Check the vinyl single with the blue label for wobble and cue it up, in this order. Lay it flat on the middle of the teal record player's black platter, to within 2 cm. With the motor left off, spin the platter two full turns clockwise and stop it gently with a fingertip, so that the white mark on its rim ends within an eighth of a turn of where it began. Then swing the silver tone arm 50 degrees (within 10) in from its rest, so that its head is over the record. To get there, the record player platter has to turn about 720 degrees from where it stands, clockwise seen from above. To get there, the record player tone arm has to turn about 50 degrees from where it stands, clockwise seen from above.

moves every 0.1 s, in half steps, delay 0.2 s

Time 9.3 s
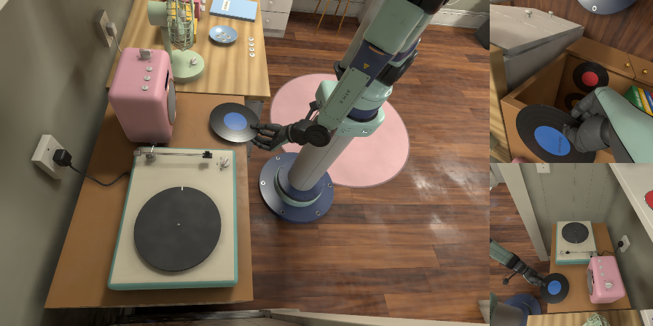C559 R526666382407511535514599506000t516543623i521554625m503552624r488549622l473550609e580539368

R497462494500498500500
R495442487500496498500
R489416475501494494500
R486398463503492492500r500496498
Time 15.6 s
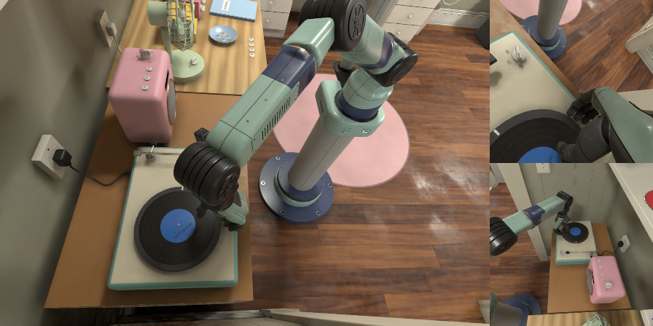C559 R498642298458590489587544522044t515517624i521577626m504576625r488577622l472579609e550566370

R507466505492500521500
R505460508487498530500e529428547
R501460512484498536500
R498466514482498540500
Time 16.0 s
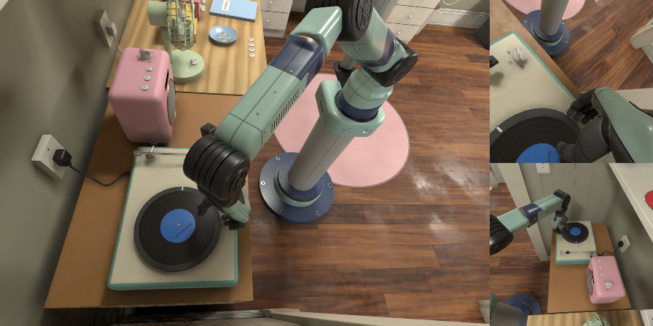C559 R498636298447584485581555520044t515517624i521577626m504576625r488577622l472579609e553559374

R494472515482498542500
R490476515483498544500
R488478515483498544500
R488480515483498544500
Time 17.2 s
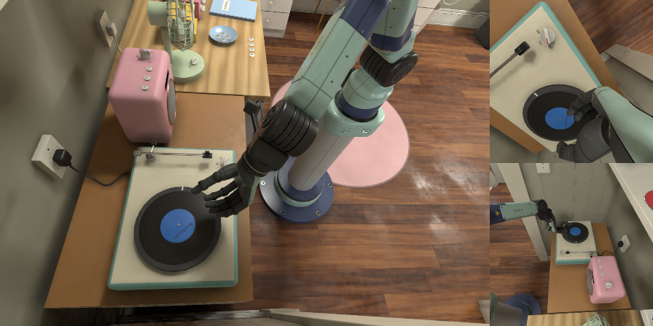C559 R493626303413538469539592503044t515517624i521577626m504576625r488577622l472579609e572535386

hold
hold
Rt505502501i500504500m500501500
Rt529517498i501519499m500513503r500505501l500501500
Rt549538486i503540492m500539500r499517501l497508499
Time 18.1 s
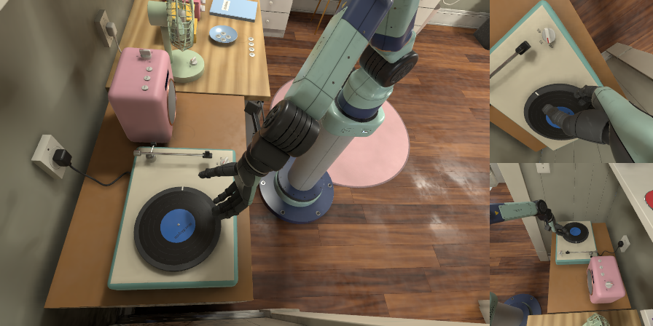C559 R493626303413537469538592503041t572583589i526636604m504643612r484628612l464606600e573535386

Rt490511492i501503497m500503497
Rt497497506i502494506m500474518r500492506l500499501
Rt493488514i503487512m500419518r502449518l502480512
Rt485482517i502475518m501394478r506407493l511437509
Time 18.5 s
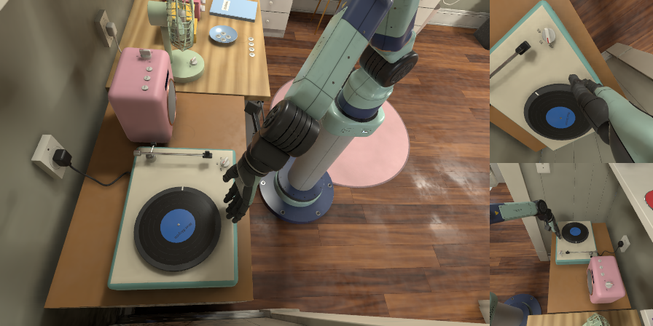C559 R493626303413537469538592503022t558600579i527637604m504637616r483633608l461617591e573535386

Rt477481513i502481513m501420442r506413453l516422476
Rt482490505i500487507r507453439l512444455
Rt490495501i500491504r502490462l508480460
Rt496497501m500501493l503499481
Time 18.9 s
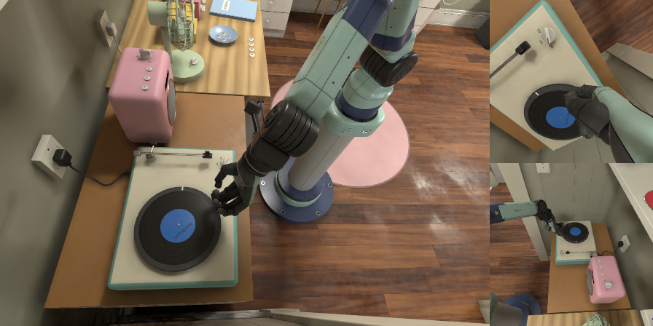C559 R493626303413537469538592503000t534581594i529615619m505540568r490537566l477537566e573535386

Rt500497501r500500496l501500493
R500504500
R500512500t500498500m500500499
R500524500t500499500
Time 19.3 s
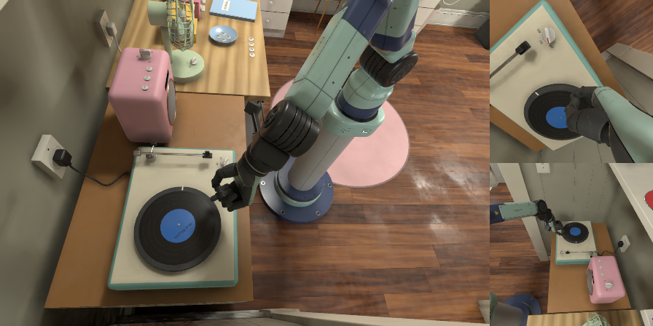C559 R493626303413537469538592503000t533579594i529610621m505541565r490537560l478537555e573535386

R500532500
R500534500
R500528502
R500518502
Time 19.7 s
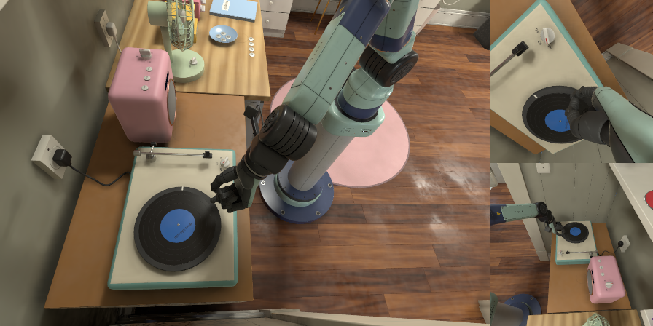C559 R493630303413537469538592503000t533578594i529610621m505540564r490537559l478537555e572536384

hold
R500504500
hold
Ri500502499
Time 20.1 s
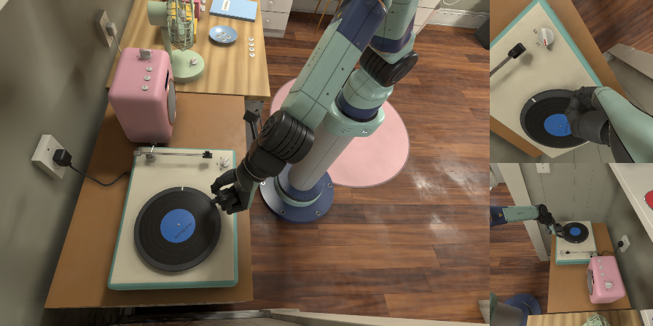C559 R493632303413538469539592503000t533578594i529608622m505540564r490537559l478537555e571537384

Ri500503499
hold
R503500492i500504499
R510502481
R520502458i500504498
R527502431i500504498
R522502403i500505498
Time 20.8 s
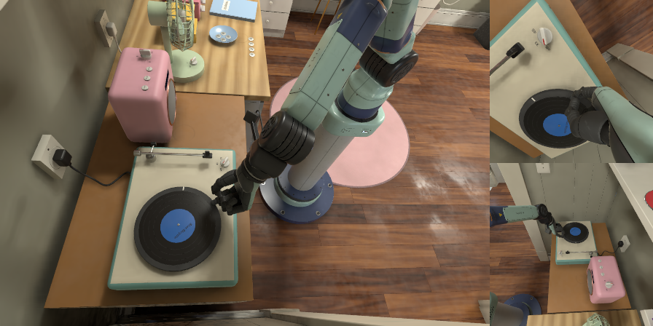C559 R494632302413538469539592503000t533578594i529608622m505540564r490537559l478537555e572537382

R510502384
R487502375
R461504375
R434502388i501505498
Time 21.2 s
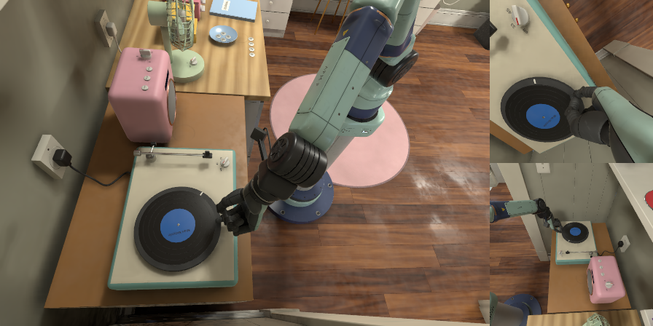C559 R496632285413538469539592503000t533578594i528609622m505540564r490537559l478537555e570544372

R411504405
R392502429
R378504455i500505498
R372504484
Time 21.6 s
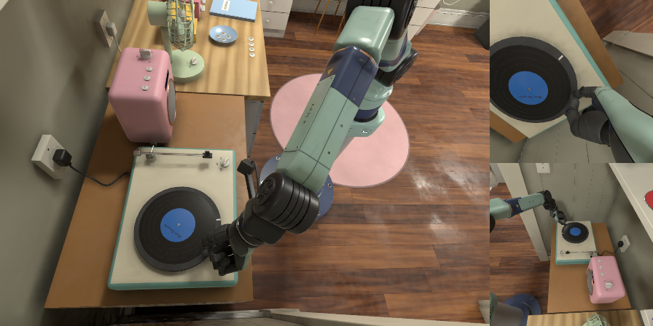C559 R486632270413538469539592503000t533578594i529609622m505540564r490537559l478537555e562559360

R369504514
R374504546i499505498
R387504572
R406504595e452504561
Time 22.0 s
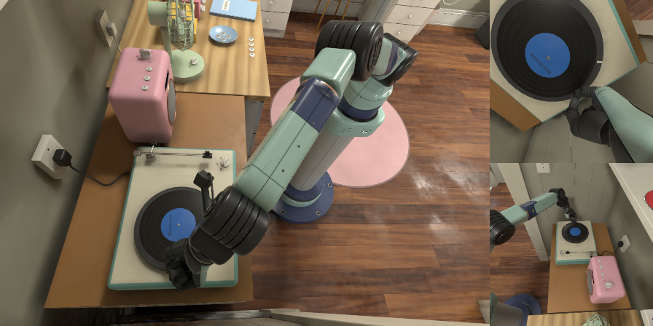C559 R464632268413538469539592503000t533578594i529609622m505540564r490537559l478537555e555575356

R430504614i501506498
R457502625
R486502632
R518504631i502507497
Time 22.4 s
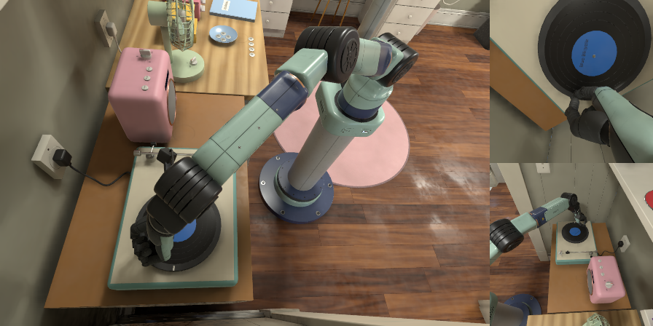C559 R451632284413537469538592503000t533578594i528609622m505540564r490537559l478537555e548573367

R548504626
R576504611i502507496
R598504592i501508496
R618504566i500507497
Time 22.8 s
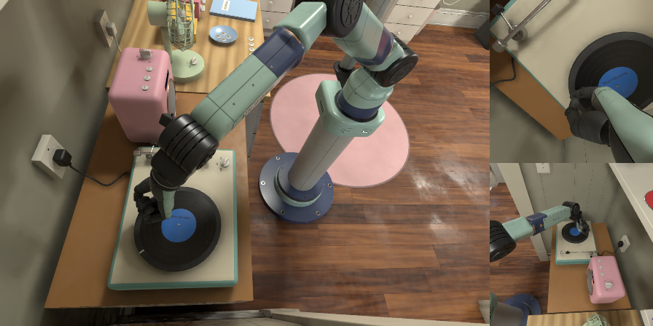C559 R456632303412537469538593503000t533578594i530610622m505540564r490537559l478537555e551556383

R629504540
R634506510500500498500
R631506482i499506497
R622506453
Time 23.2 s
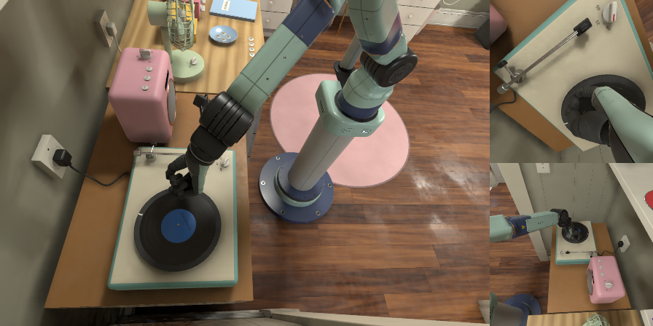C559 R472632312413537469538593503000t533578594i530610621m505540564r490537559l478537555e562542389

R609506426i499506497
R588504402
R564504385i500506498
R537504373i500506498
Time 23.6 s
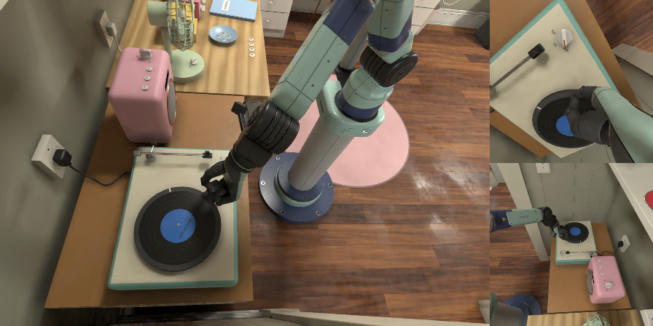C559 R490632304413537468538592503000t533578594i528609621m505540564r490537559l478537555e571537383

R508504368e475558420
R478504372i501506497
R449504379
R424504393
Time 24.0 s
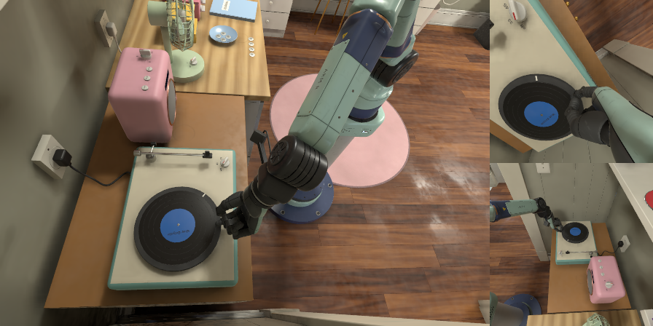C559 R496632285413538469539592503000t533578594i528609621m505540564r490537559l478537555e569545371

R402504414i501505498
R385504440
R372504467
R369504498i500504499
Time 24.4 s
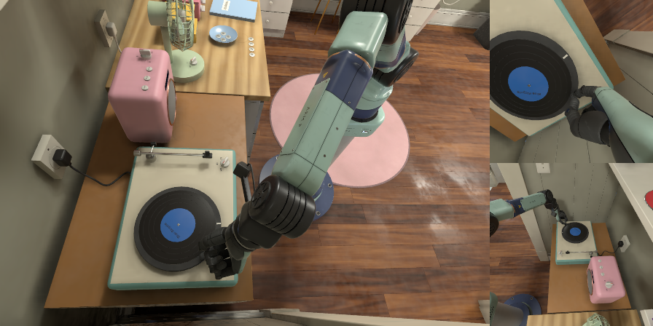C559 R482632267413538469539592503000t533578594i529610621m505540564r490537559l478537555e561562360

R372504528
R381504557
R394504584i501506498
R417504603
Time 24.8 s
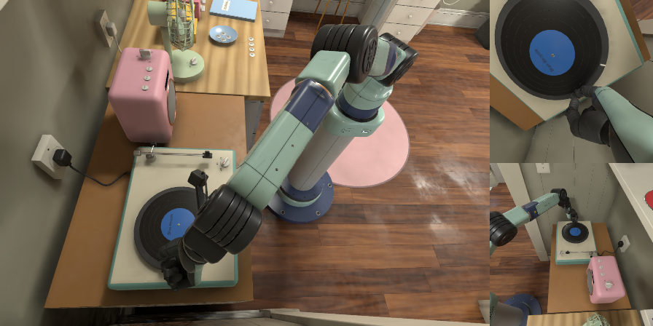C559 R464632268413538469539592503000t533578594i528609621m505540564r490537559l478537555e553576357

R440502619
R469502628
R500502633i501507497e494406613
R532504629
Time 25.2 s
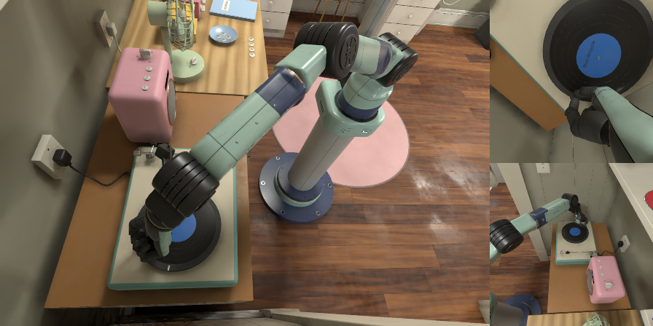C559 R451632283413537468538592503000t533578594i529609622m505540564r490537559l478537555e548571368

R561504620i501507497
R585504602
R607504583
R621504555
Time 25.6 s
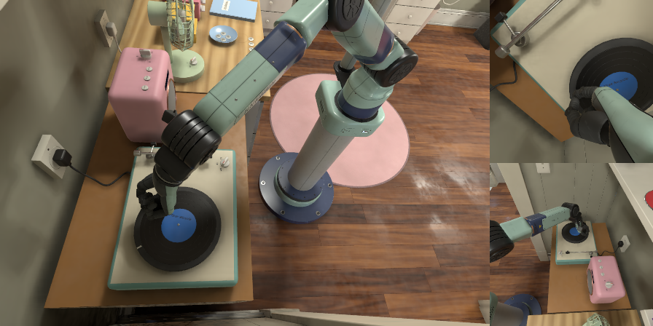C559 R455632303413537468538593503000t533578594i529609622m505540564r490537559l478537555e551554385

R632504528
R627504501i499507497
R614504478
R593504466i499507497
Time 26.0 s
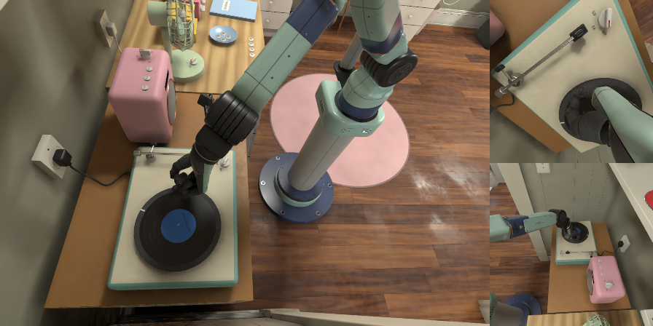C559 R477632312413537468538592503000t533578594i530610622m505540564r490537559l478537555e563541390

R572504460
R552504462
R535504470
R520504482
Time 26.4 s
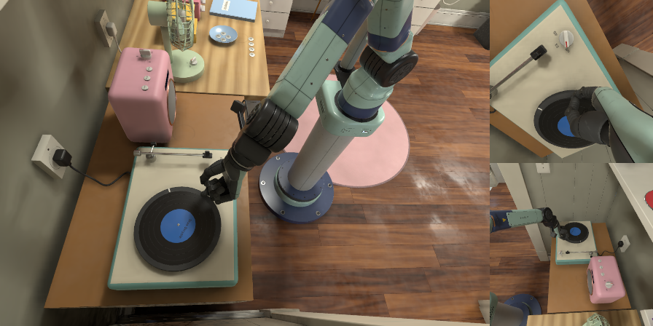C559 R489632307413537468538592503000t533578594i528610622m505540564r490537559l478537555e570537386

hold
R504504496i502508497
hold
hold
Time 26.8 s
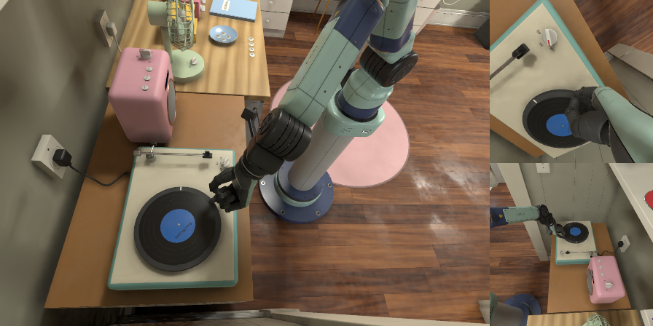C559 R492632304413537468538592503000t533578594i527609622m505540564r490537559l478537555e571537385

Ri502509496
hold
R502498500i502509495
R500484500
R500470514i502509495
R498456538i502505497
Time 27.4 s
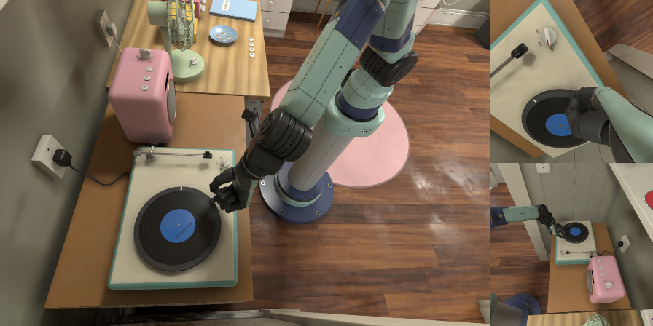C559 R492631304413537469539592503000t533578594i529612620m505540564r490537559l478537555e571537385

R496450571i500497502
R493452599i499493503
R492460617i498493503
R492466628i499496502
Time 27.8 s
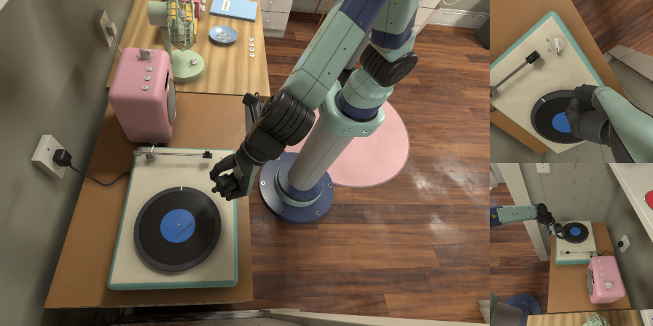C559 R491623315413537468539592503000t533578594i530613620m505540564r490537559l478537555e575532392

R490474628
R487486624
R487506602
R485528570
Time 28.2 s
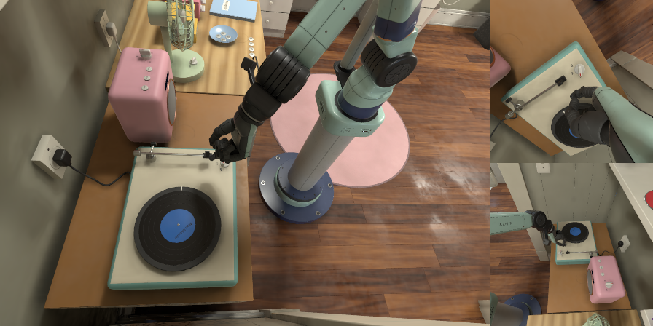C559 R489620335413537468538592503000t533578594i529610621m505540564r490537559l478537555e581527405

R486542538
R487544513
R492536499
R497520488
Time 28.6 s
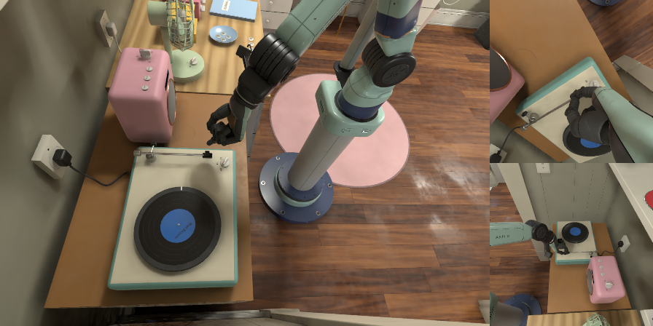C559 R487625342413537468539592503000t533578594i529610621m505540564r490537559l478537555e580527408

R500510478e485508492
R502502466
R501500452
R500500440
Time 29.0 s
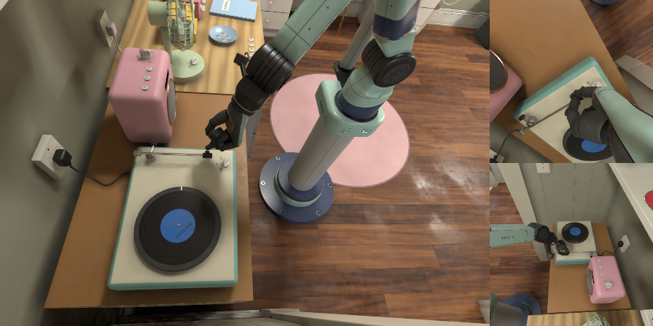C559 R487627338413537468539592503000t533578594i529610621m505540564r490537559l478537555e578528406

R495500430
R490500427
R484500423
R476500424
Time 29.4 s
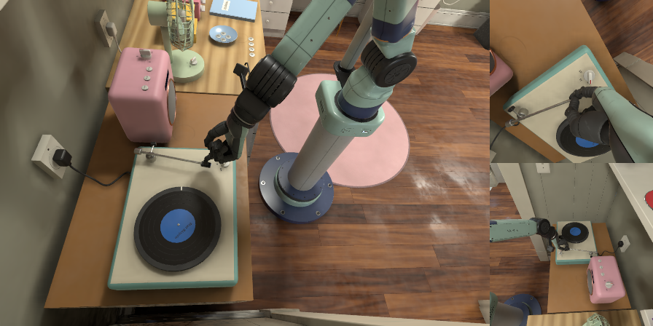C559 R486627327413537468539592503000t533578594i529610621m505540564r490537559l478537555e575531401

R472500427
R469500433
R468500441
R466502449
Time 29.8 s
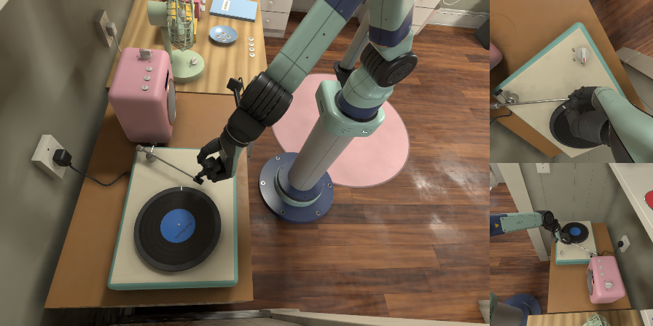C559 R482627317413538469539592503000t533578594i529610621m505540564r490537559l478537555e569535394

R469500459
R476500468
R484500480
hold
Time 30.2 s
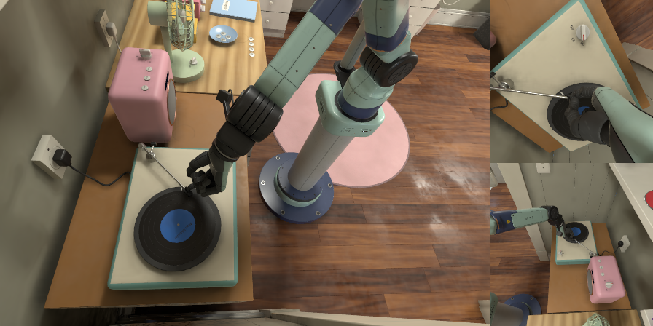C559 R478627309413538469539592503000t533578594i529610621m505540564r490537559l478537555e565540389

hold
hold
hold
R502492504
R507482507
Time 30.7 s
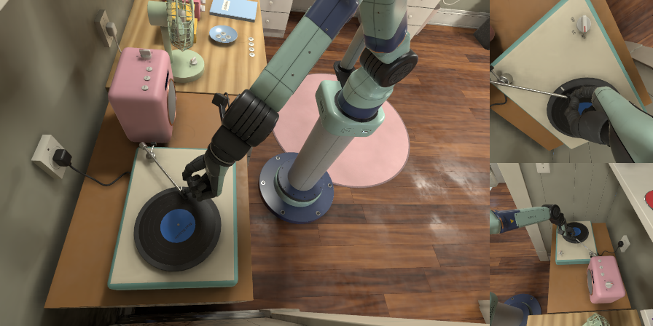C559 R477627308413537469539592503000t533578594i529610621m505540564r490537559l478537555e564541388

R514460515
R522440520
R539422524
R559418526
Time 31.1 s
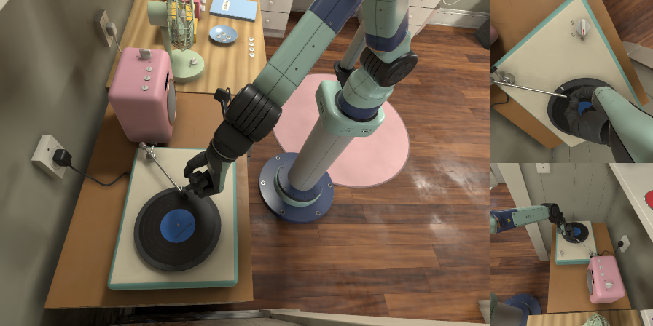C559 R478622310413537468538592503000t533578594i529610621m505540564r490537559l478537555e567538391

R583426525
R601436525
R613446526
R613452526
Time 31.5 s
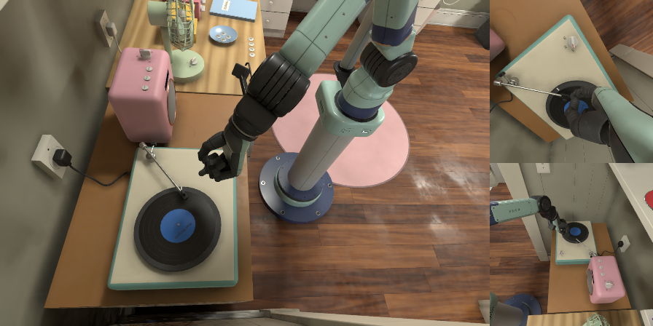C559 R490610314413537468538592503000t533578594i529610621m505540564r490537559l478537555e578529397

R597460522
R572470516
R543482509
hold
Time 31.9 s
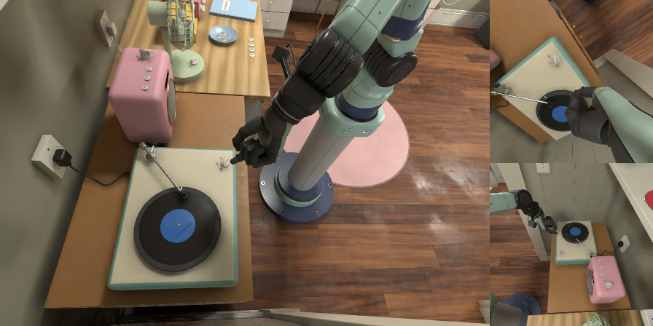C559 R507603318413537468538592503000t533578594i529610621m505540564r490537559l478537555e592523402

hold
hold
hold
hold
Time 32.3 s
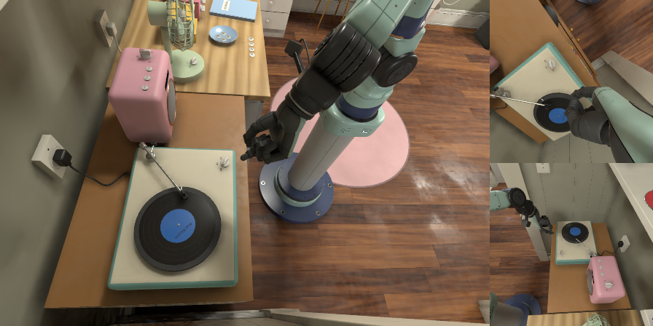C559 R508602319413537468538592503000t533578594i529610621m505540564r490537559l478537555e594522403

hold
hold
hold
hold
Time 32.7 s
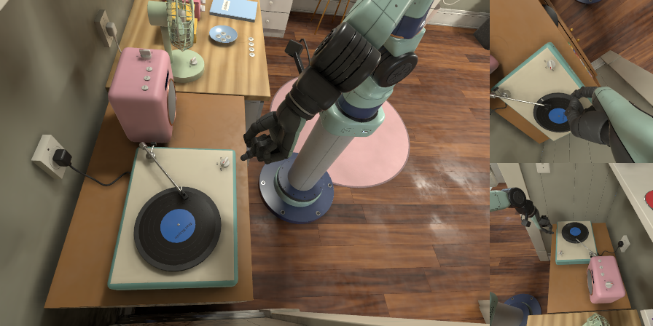C559 R508602319413537468539592503000t533578594i529610621m505540564r490537559l478537555e594522403

hold
hold
hold
hold
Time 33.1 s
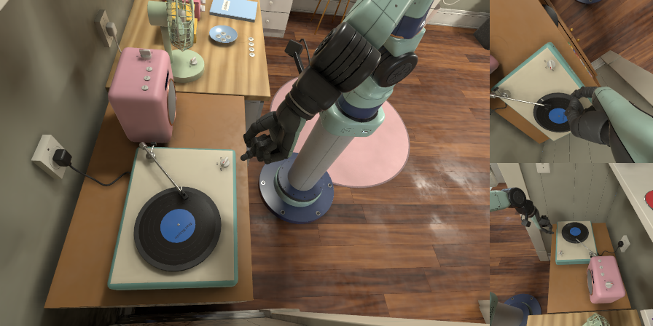C559 R508602319413537468539592503000t533578594i529610621m505540564r490537559l478537555e594522403

done
